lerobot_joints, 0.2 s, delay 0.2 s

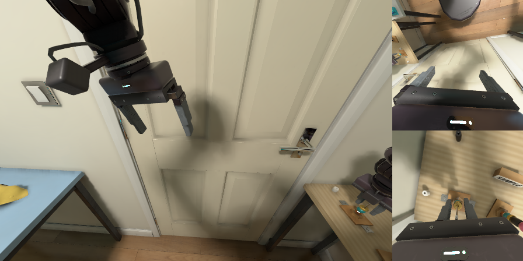R joints 14 120 -42 98 -58 9 -6, 310 -660 65, 3 -27 -96, -99 -11 0, 30. L joints 161 25 -109 99 -71 61 148, 387 24 406, 13 -25 -96, 44 88 -17, 110. Torso joints 597. Base. Camera 142 -15 550, 84 -11 -53, -13 -99 0
{"right_j1.pos": 14.1, "right_j2.pos": 119.9, "right_j3.pos": -42.1, "right_j4.pos": 98.3, "right_j5.pos": -58.4, "right_j6.pos": 8.9, "right_j7.pos": -5.8, "right_grip.pos": 27, "left_j1.pos": 160.6, "left_j2.pos": 24.9, "left_j3.pos": -109.3, "left_j4.pos": 98.7, "left_j5.pos": -71.2, "left_j6.pos": 61.1, "left_j7.pos": 147.6, "left_grip.pos": 100, "t1.pos": 597.4, "forward.pos": 0.0, "left.pos": 0.0, "turn_left.pos": 0.0}

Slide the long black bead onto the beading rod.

{"right_j1.pos": 14.4, "right_j2.pos": 121.4, "right_j3.pos": -45.0, "right_j4.pos": 91.4, "right_j5.pos": -53.1, "right_j6.pos": 10.5, "right_j7.pos": -16.5, "right_grip.pos": 27, "left_j1.pos": 160.6, "left_j2.pos": 24.8, "left_j3.pos": -109.2, "left_j4.pos": 98.7, "left_j5.pos": -71.2, "left_j6.pos": 61.1, "left_j7.pos": 147.6, "left_grip.pos": 100, "t1.pos": 597.3, "forward.pos": 0.1, "left.pos": 0.0, "turn_left.pos": 0.0}
